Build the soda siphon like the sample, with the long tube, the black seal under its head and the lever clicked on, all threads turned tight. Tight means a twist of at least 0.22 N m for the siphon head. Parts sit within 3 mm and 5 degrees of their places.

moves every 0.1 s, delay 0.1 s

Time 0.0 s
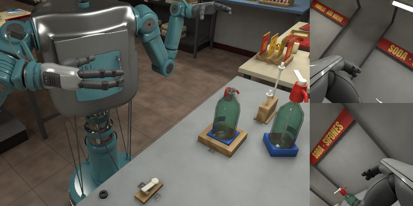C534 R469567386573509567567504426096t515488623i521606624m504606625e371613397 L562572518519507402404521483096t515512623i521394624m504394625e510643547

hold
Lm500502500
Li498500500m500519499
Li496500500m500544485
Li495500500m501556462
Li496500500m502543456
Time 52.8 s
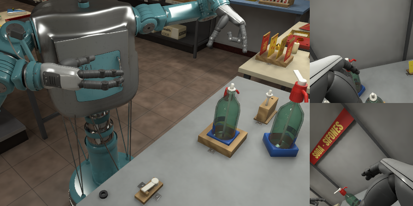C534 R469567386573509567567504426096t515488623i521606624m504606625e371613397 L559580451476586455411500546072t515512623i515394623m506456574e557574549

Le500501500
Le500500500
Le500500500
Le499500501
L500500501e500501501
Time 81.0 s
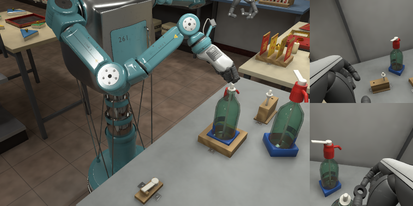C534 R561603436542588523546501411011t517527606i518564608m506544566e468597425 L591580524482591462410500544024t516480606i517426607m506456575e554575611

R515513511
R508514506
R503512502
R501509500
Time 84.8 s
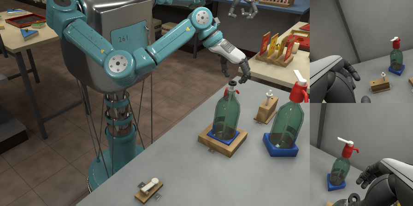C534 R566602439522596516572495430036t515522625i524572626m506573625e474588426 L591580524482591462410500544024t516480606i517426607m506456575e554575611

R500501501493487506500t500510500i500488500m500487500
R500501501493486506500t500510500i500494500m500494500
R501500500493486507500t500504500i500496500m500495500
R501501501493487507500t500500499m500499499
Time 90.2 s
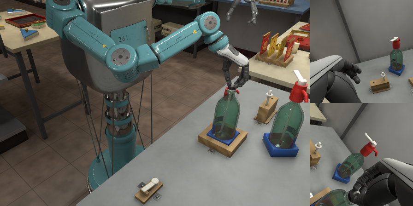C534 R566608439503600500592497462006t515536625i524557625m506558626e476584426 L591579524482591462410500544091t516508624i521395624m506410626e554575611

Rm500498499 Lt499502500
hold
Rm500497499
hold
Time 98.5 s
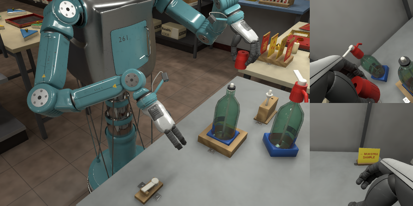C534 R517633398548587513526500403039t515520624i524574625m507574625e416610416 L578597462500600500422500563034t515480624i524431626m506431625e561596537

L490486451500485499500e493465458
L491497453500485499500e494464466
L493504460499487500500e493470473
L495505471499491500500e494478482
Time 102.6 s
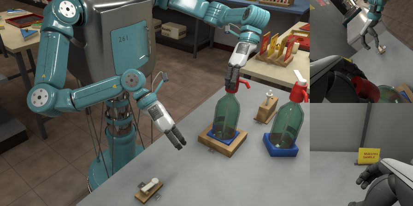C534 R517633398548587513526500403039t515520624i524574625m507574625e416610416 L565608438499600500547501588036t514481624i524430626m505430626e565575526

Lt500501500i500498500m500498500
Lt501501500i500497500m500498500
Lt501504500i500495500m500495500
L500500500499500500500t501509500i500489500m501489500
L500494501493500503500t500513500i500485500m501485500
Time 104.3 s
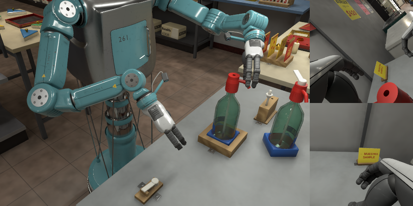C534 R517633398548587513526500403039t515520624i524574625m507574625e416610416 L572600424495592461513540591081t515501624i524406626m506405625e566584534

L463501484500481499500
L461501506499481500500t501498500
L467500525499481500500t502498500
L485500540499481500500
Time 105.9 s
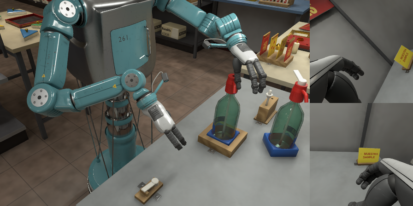C534 R517634398548587513526500403039t515520624i524574625m507574625e416610416 L568601419513592462472540587081t513502624i524406626m506405625e561588528

L468501532t502498500
L488501543t502500500
L506502545t502501499
L526501536t502503499
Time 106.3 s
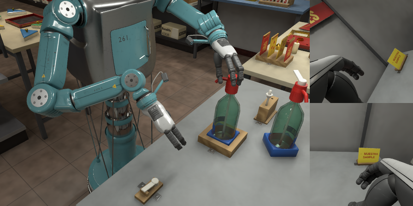C534 R517633398548587513526500403039t515520624i524574625m507574625e416610416 L558601432513591461472541587077t515498625i524406626m506405625e563593536

L540500522
L546500500
L542500481t498503500
L527500464
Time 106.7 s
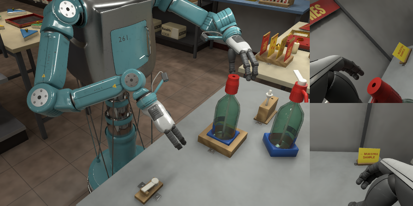C534 R517633398548587513526500403039t515520624i524574625m507574625e416610416 L574601438513591462472541587080t518501624i524406626m506405625e567591547

L510501456500499500500
L490501458500492499500t498498500
L474501468500485499500e481503461
L462500486500481499500t499496500
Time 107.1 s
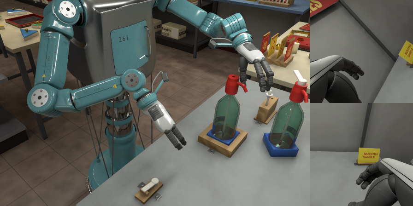C534 R517633398548587513526500403039t515520624i524574625m507574625e416610416 L575602422515592463466540585083t514503624i524406626m506405625e563588532

L458500505499480499500
L466500527499480500500t502498500
L479500542499480500500t502500501
L498500547499480500500t502501501
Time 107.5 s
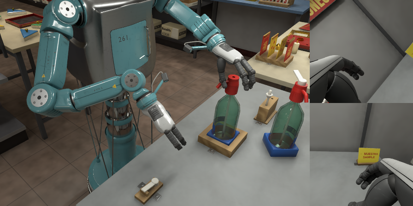C534 R517633398548587513526500403039t515520624i524574625m507574625e416610416 L561602426525591468444540572078t514499624i524406626m506405625e556594525

L513501544500480500500e505507517
L524501533501481500500t500502500e506501512
L526501522501482500500e503499504
L522500511500489500500t499502499
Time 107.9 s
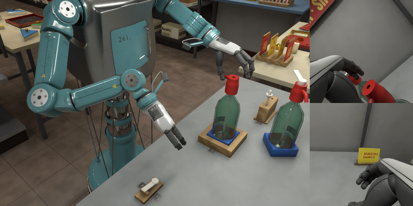C534 R517633398548587513526500403039t515520624i524574625m507574625e416610416 L568602442533591476427541554079t517499625i524406626m506405625e558597531

L515499504t498502499
L499500499
L483500496
L476500489
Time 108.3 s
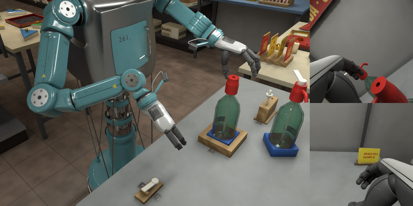C534 R517633398548587513526500403039t515520624i524574625m507574625e416610416 L570602443534591478423541549081t515502624i524406626m506405625e557597530

L479501485501500501500t500496500i500501499m500503500
L489505488504499506500t500490500i500506499m500509500
L498508494507499511500t500488500i500510499m500512500
L503510498509500514500t500496500i500502500m500502500
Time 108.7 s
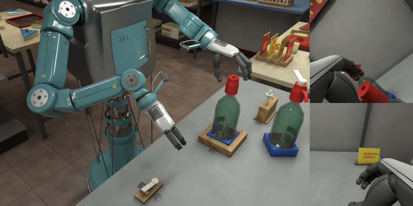C534 R517633398548587513526500403039t515520624i524574625m507574625e416610416 L564604439530594482421535550071t515496624i524410625m506411625e554597524

L504510498509500514500t500489500i500506501m500505500e500492492
L503510498508500514500t500497500e504488494
L502510499507500513500t500492500i500507500m500506500e506486496
L502508500506500511500t500501500i500501500m500501500e505488497
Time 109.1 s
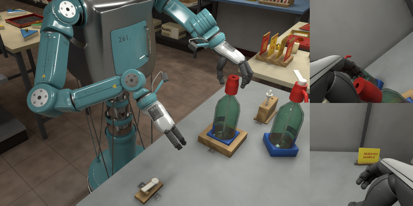C534 R517633398548587513526500403039t515520624i524574625m507574625e416610416 L564608439510599494416512553056t515487624i524417626m506417625e553594520

L502506500505500508500i500500499e504490497
Li500499500m500499500
hold
L500500500
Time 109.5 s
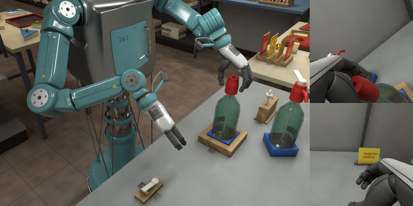C534 R517633398548587513526500403039t515520624i524574625m507574625e416610416 L565610439501600500416501554056t515488624i524417625m506417625e555590519

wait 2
L501500499t500495500i500505500m500505500
L502499499e504494501
Lt500495500i500505500m500505500e505492502
L501500500t500496500i500505500m500505500
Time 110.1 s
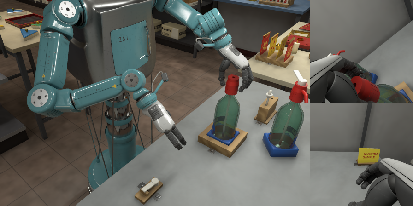C534 R517633398548587513526500403039t515520624i524574625m507574625e416610416 L565610439501600500416501554048t515485624i524421626m506422625e556589519

Lt500496500i500505500m500505500
Li500505500m500505500
L500501500t500496500i500506500m500505500
Lt500501500i500506500m500505500
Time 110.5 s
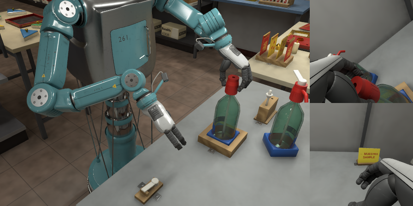C534 R517633398548587513526500403039t515520624i524574625m507574625e416610416 L565610439501600500416501554039t515482624i524427626m506427625e556588520

Li500506500m500505500
L500500500500502501500t500492499i499504499m500503499
L500500500500509501500t502473493i498511496m500510496
L499500500500518500500t504458485i498518494m499516493e509498512
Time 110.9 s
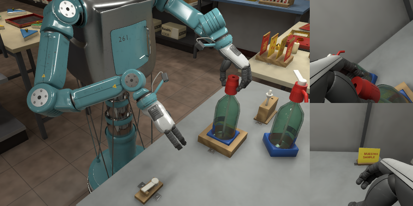C534 R517634398548587513526500403039t515520624i524574625m507574625e416610416 L565610439500600500417500556036t515481624i524431626m506430625e556588520

L499500500500530500500t504456482i498521493m499519492
L500500500501539500500t504457482i497523493m499521491
L500500500500538500500t504457482
L500500500500533500500
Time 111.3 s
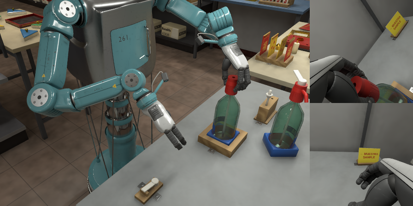C534 R517633398548587513526500403039t515520624i524574625m507574625e416610416 L565610439501600501449500586033t516478624i524431625m506430625e561587527

L500500500500530501500
L500500500501529501500
L499500500500529500500
L498500500500530500500t499457482i498524492
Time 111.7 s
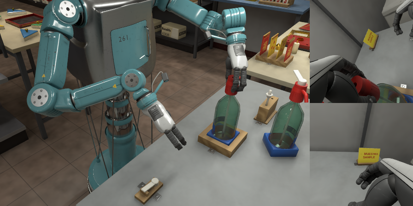C534 R517633398548587513526500403039t515520624i524574625m507574625e416610416 L565610439500600500490500599032t521478624i523430626m505432625e564586531

L498500500501530500500
L498500500501529500500t493457482m501518493
L498500500500523500500
L499500500500492500500t488457481i499525491m501516493
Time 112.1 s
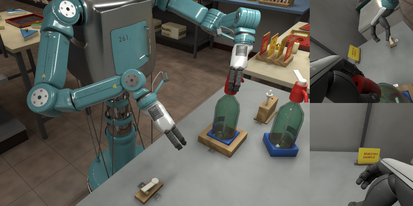C534 R517634398548587513526500403039t515520624i524574625m507574625e416610416 L565610439501600500528500596031t528478624i522430626m505434624e564583529

Lt486457481
hold
L499500500t489457481i497524492
hold
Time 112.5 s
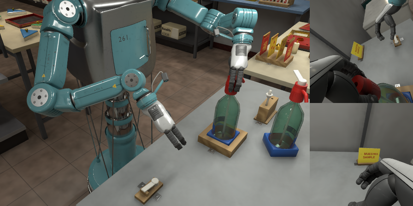C534 R517633398548587513526500403039t515520624i524574625m507574625e416610416 L565610439501600500516500599032t523478624i524430626m506433625e564584529

Lt488457481
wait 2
Lt495472492i499515496m500511496
L498499500t500495499i500503499m500502499
Lt502501500i500499500m500499500
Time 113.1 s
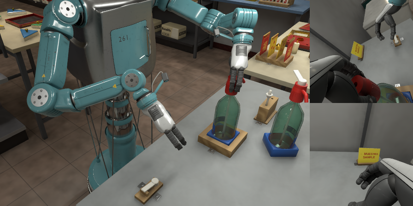C534 R517633398548587513526500403039t515520624i524574625m507574625e416610416 L566610439501600500516500599033t520478624i523429626m505432625e564584529

L499500500t501501500i500499500m500499500
Lt499501500i500498500m500498500
Lt499501500i500498500m500498500
L499500501500501500500t497506500i500493500m501492500
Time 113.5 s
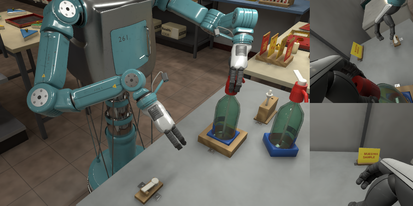C534 R517633398548587513526500403039t515520624i524574625m507574625e416610416 L565610438501600500517500598037t523481625i523427626m505430625e564584529

Lt494511500i501490500m501486500
Lt494507500i501493500m501489500
Lt496503500m501495500
Lt498499500
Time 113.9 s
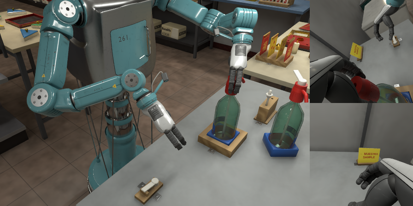C534 R517633398548587513526500403039t515520624i524574625m507574625e416610416 L565610439501600500518500598056t518489625i523419626m506418625e564584529

Rt500499501i500502501m500499500 Lm500501500
Rt500493502i499510502m499492497 Lt499499500m500501500
Rt500482501i496521501m498478480
Rt500474499i495526499m499471460
Rt500475497i494522497m501479455
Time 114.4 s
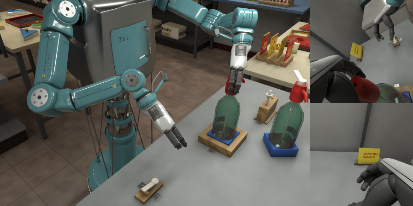C534 R517633398548587513526500403046t515513626i523584627m505564620e416610416 L565610439501600500518500598055t516488625i524418626m506418625e564584529

Ri495512497
Rm501498489
Rm500500496
hold
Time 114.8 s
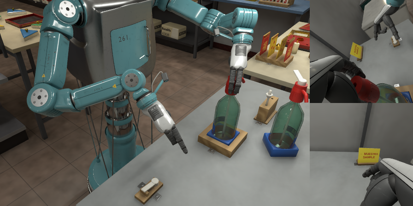C534 R517633398548587513526500403071t515488623i516605624m506543577e416610416 L565610439501600500518500598055t516488625i524418626m506418625e564584529

R498502498500499500500t500510501i499495501 L500495500
R496505494500496500500t500516502i499489502 L500487499
R493508490500494500500t500516501i499489501 L500477500
R491510488500492500500t500512500i500487500 L500468501500499500500
R491510488500492500500t500511500i500489500 L503466506499495502500
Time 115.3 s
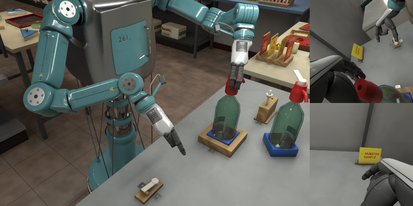C534 R515635396547587515531500405053t515501625i515596626m506544575e413609415 L565605439501600500518500598055t516488625i524418626m506418625e564581528

R491510488500492500500t500513500i500489500 L509471514498489504500
R491510488500492499500t500513500i500488500 L514479521497484506500
R491511488500492500500i500488500 L515485524496482507500
R491511488500492500500t500502500i500495500 L514491524496482507500
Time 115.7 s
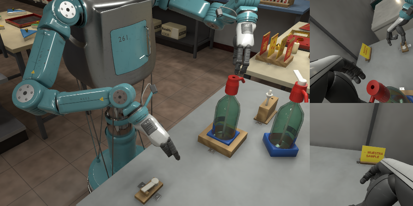C534 R511640391545587521542500409032t515516625i515582625m506544575e406605413 L568593444496600497504503600055t516488625i524418626m506418625e567578532

R491510488500492500500t500501500i500495500 L514496524496482507500
R491510488500492500500m500500499 L514500524496482507500
R491510488500492500500t501503499i501495499m500500497 L514503524496482508500
R491510488500492500500t500501500i500498500m501500500 L515505524497482508500
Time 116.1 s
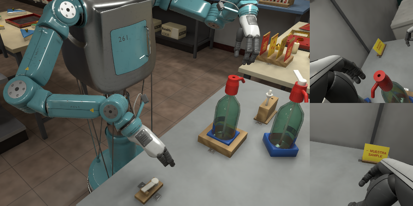C534 R507644387542587526552500415024t515519625i515574625m506543574e402602411 L574591453487599489477508597055t516488625i524418626m506418625e570581544

R491511488500492500500i500501500m500500501 L514506524497482507500
R491511488500492500500i500501500 L514508525496482507500
R491510488500492500500 L514509525496482507500
R491510488500492500500 L514510524496482507500
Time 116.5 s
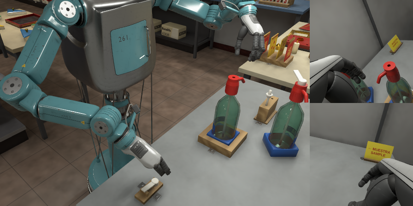C534 R503649382539587531562500422023t515520624i515573625m506543574e401598409 L580593463481596479452509587055t516488625i524418626m506418625e570586557

R491511488500492500500 L513511524496482507500
R492510488500492500500 L514511524497482507500
R493509490500493500500 L514511524497482507500
R495506493500495499500 L513511524496482507500
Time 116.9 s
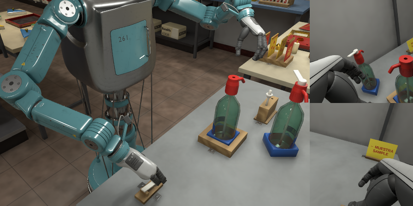C534 R499653377535587535571500429023t515520625i516573625m506543574e401596408 L586597473478592469430507571055t516488625i524418626m506418625e568590569

L513512525496483507500e493502528
R499501500500499500500 L512510522497484506500
L510508518498487505500
L506505511498492504500
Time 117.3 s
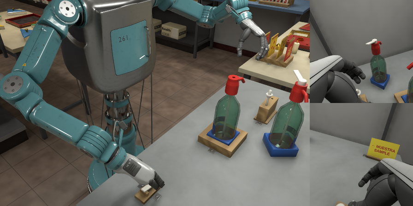C534 R498655375534586537574500433023t515520625i516573625m506543574e402597408 L591601482478588458414502551055t516488625i524418626m506418625e565591580

hold
L500501501500499500500
hold
hold
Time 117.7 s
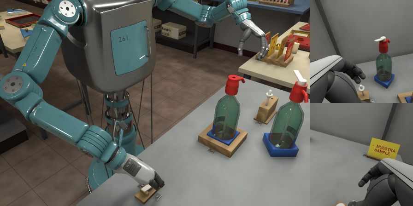C534 R498655375534586537574500433023t515520625i516573625m506543574e402597408 L593603485478587455410500544055t516488625i524418626m506418625e564591583

R500503505e499497499
R500507510
R500512515
R500518519
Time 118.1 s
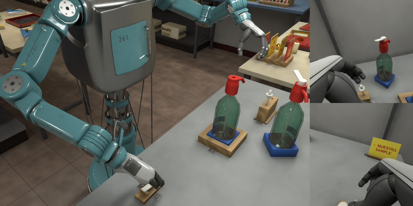C534 R498656377534587537574500433023t515520625i516573625m506543574e402596408 L593603485478587455410500544055t516488625i524418626m506418625e564591583

R500520515
R500519509500500501500
R499516504
R500512502
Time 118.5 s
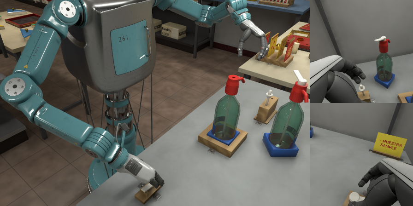C534 R498663383533587537574500433023t515520625i516573625m506543574e401600410 L593603485478587455410500544055t516488625i524418626m506418625e564591583

R500507501
hold
hold
hold
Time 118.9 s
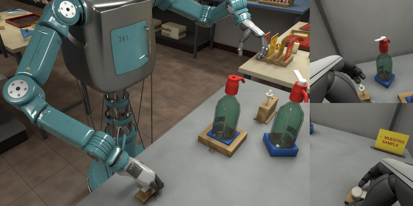C534 R498667384533587537574500433023t515520625i516573625m506543574e402601411 L593603485478587455410500544055t516488625i524418626m506418625e564591583

Rt500506500i499496501
R500499500
R501499500t500506500i500496500
R501500500t500505500i500493500
Rt500505500i500493500
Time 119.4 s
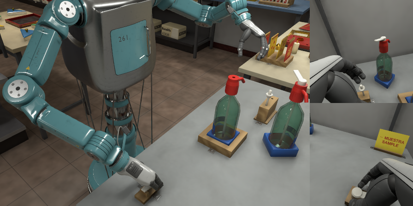C534 R498667384533587537574500433015t515526625i515569626m506543574e402601411 L593603485478587455410500544055t516488625i524418626m506418625e564591583

Rt500505500i500494500
Rt500505500i500498499
Rt500502499i501493498
Rt500506498i501489497m500500498
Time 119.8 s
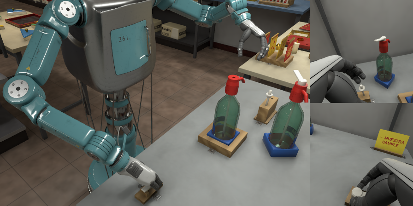C534 R498667384533587537574500433010t515529625i515566626m506543574e402601411 L593603485478587455410500544055t516488625i524418626m506418625e564591583

R500501500t501509497i502488497m500500497
Ri501491498m500500497
Rt501506499i501495499m500500497
Rm500500497
